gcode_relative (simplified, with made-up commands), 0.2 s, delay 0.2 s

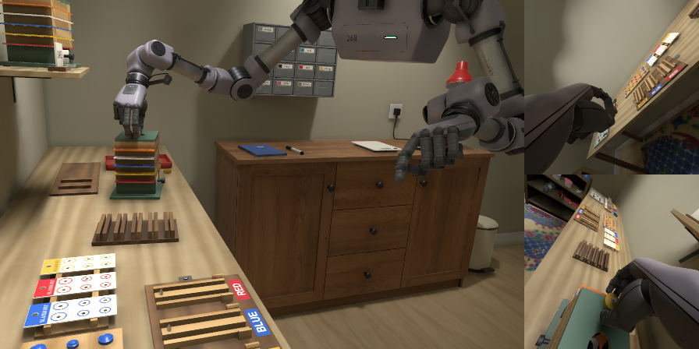R 567 -427 191, -1 -1 -100, 73 69 -2, 30, tips 15 24 124, 22 69 125, 5 69 126, -11 40 66, -27 38 59. L 471 387 220, 43 30 -85, -90 25 -36, 0, tips 32 -78 94, 26 -110 121, 5 -40 64, -11 -38 59, -27 -36 54. Base. Camera 1123 659 396, -68 -69 -26, -72 69 5

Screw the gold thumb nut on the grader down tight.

T1 G91 G1 X-0.4 Y-0.1 Z0.4 A-0.2 B-0.1 C3.4 S9.5
T1 M100 (thumb) -0.1 3.1 -1.0
T1 M100 (index) -0.2 -1.1 -0.6
T1 M100 (middle) 0.0 0.1 -1.0
